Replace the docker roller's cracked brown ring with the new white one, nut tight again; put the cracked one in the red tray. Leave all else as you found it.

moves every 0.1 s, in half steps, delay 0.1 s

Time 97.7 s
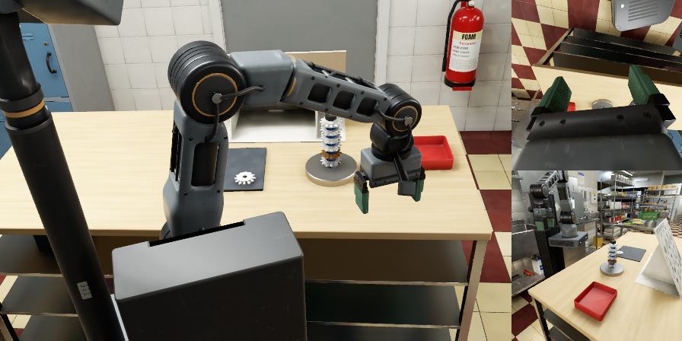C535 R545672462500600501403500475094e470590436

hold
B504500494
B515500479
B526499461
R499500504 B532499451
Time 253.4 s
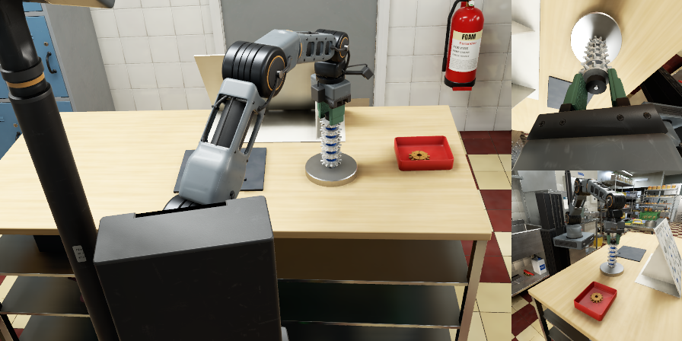C535 R530686565500600500551500414036e486614494

hold
hold
hold
hold
R499500498500508500500
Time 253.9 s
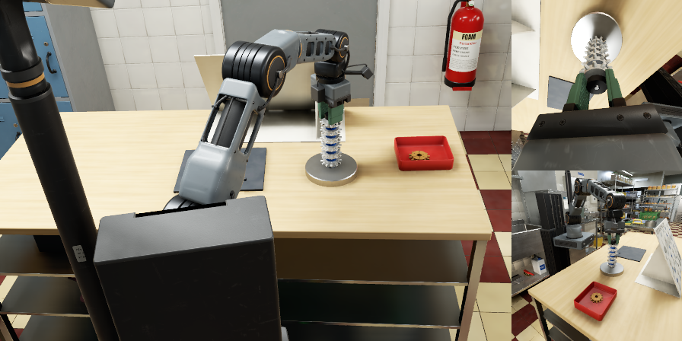C535 R530686565500600500551500414028e486614495

R499500498500546500500
R499500498500586500500
R501500497500608500500
R501500497500612500500
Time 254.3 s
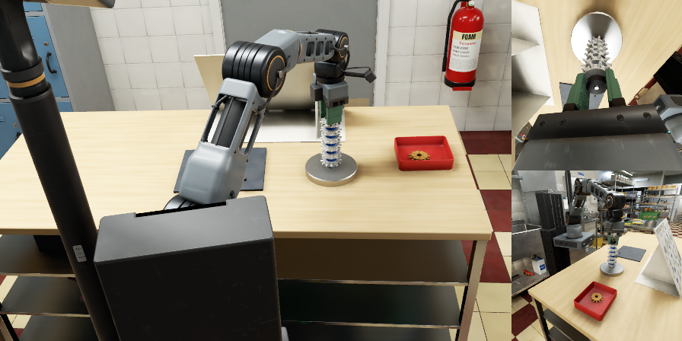C535 R530686565500600500513500401028e486614495

R501500497500614500500
R501500497500614500500
R501500497500614500500
R501500497502614499500
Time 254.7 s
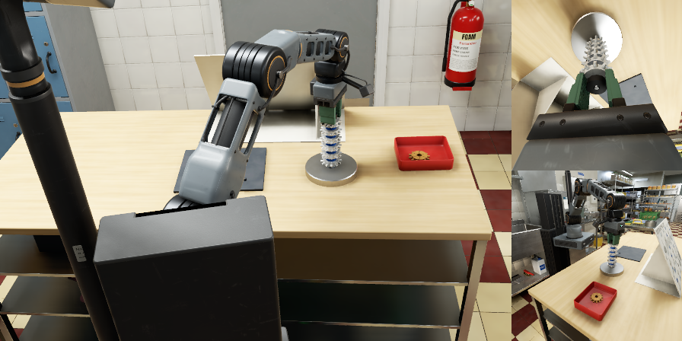C535 R530686565500600500438500422028e486614495

R501500497502614499500
R501500497499614498500
R499500498499614498500
R499500498499612498500
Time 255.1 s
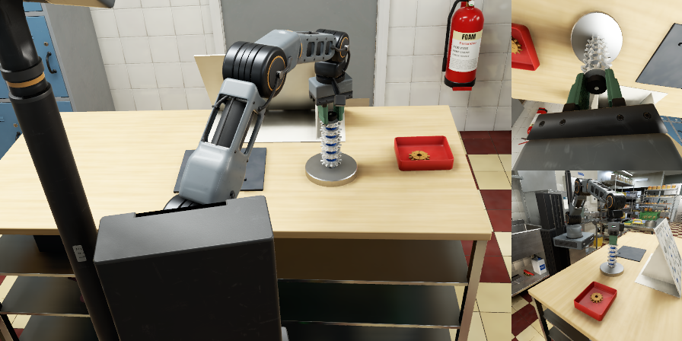C535 R530686565500600500400500491028e486614495

R499500498501612497500
R501500497501614497500
R501500497499614498500
R499500498500614500500
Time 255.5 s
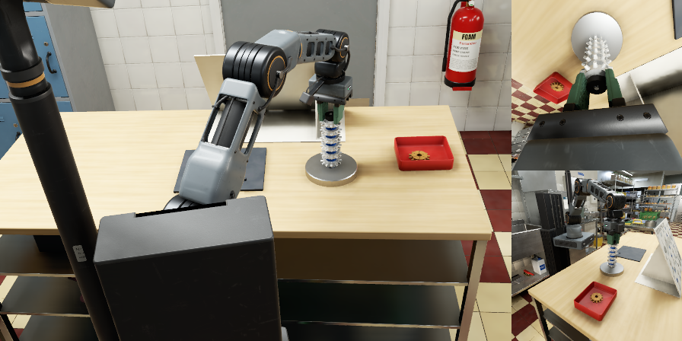C535 R530686565500600500424500565028e486614495

R499500498500614500500
R499500498500614500500
R499500498500612500500
R499500498500612500500
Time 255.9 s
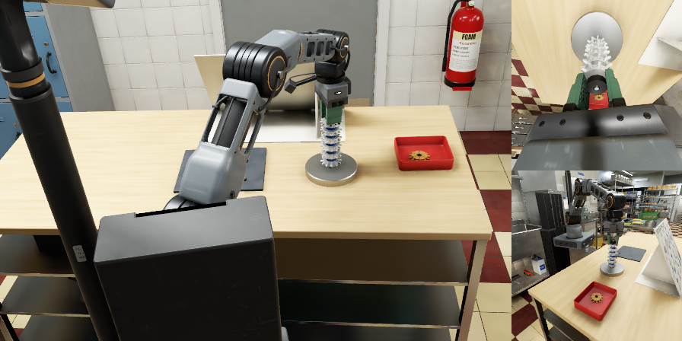C535 R530686565500600500495500600028e486614495

R499500498502614499500
R499500498501614497500
R499500498501614497500
R499500498502614499500
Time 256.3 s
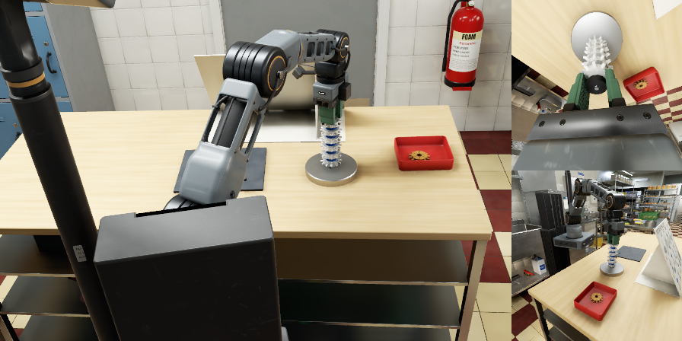C535 R530686565500600500568500573028e486614495

R499500498502616499500
R499500498500608500500
R500500500500570500500
R500500500500530500500
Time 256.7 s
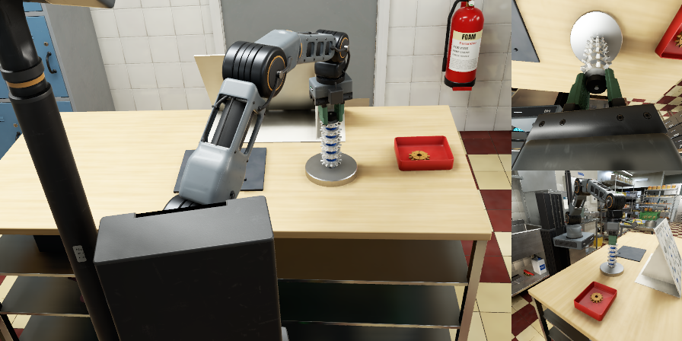C535 R530686565500600500600500507028e486614495

R500500500
hold
R500500500500504500516
hold
hold
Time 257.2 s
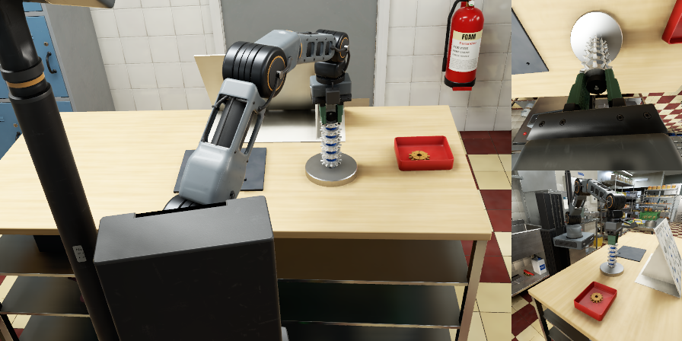C535 R530686565500600500600500502028e486614495

hold
hold
hold
hold
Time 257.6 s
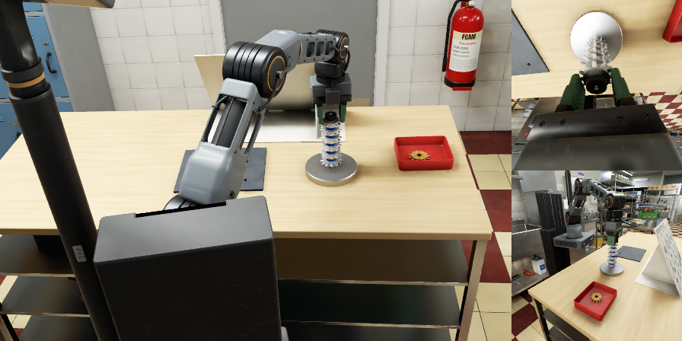C535 R530686565500600500600500501044e486614495

hold
R500472500500500500540
R501444497500500500540
R506424484500500500540
R514424463500500500540
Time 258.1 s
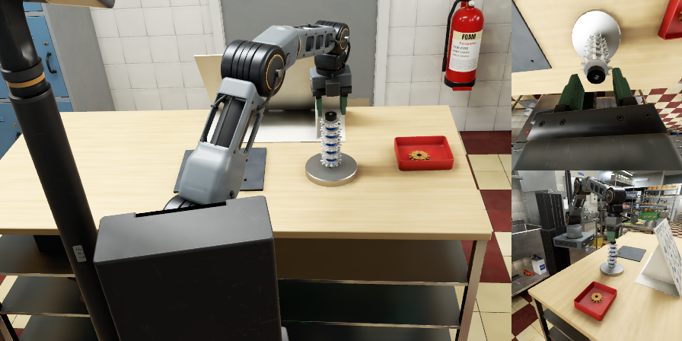C535 R530677564500600500600500501056e486612493

R528440435500500500537
R538460411
R542474401
R541478403
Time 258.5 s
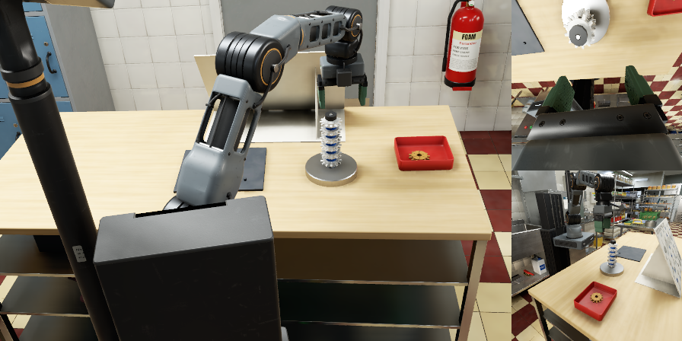C535 R537667548500600500600500501092e485604481

R533484420
R524488441
R517492464
R509496481
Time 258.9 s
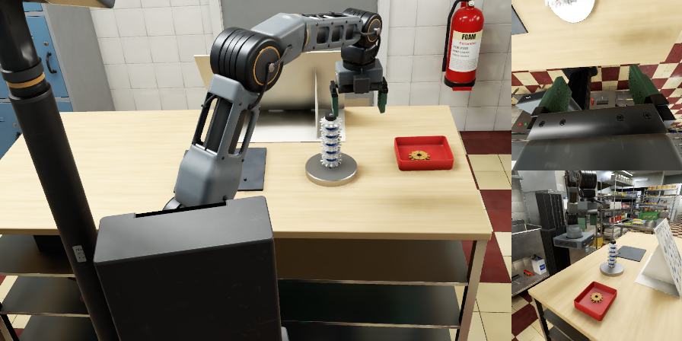C535 R543664534500600500600500501093e484600474

R505498491
R502498495
hold
R501500497
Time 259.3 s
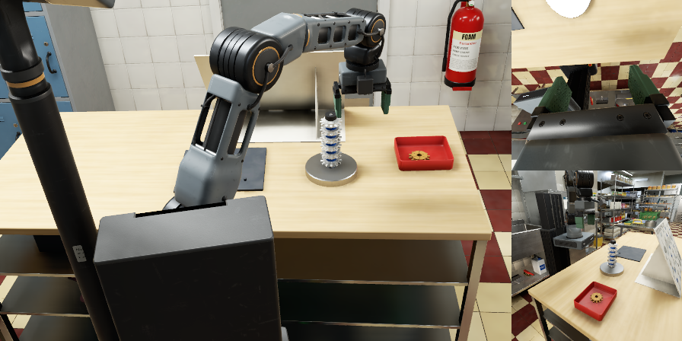C535 R543664533500600500600500501093e484599473

hold
hold
hold
hold
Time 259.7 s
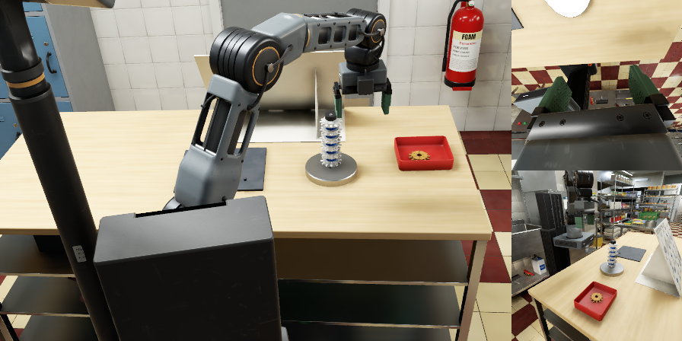C535 R544664533500600500600500501093e484599473

hold
hold
hold
hold
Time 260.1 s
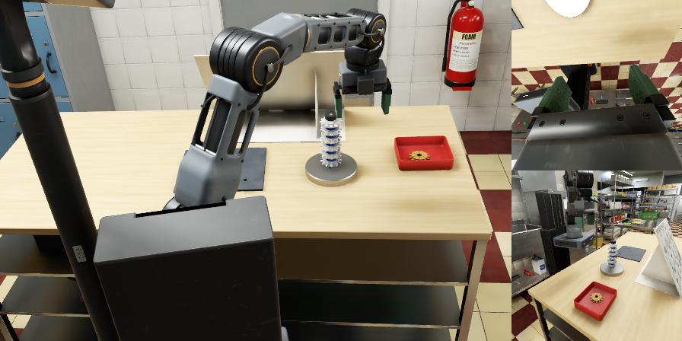C535 R544664533500600500600500501093e484599473

done
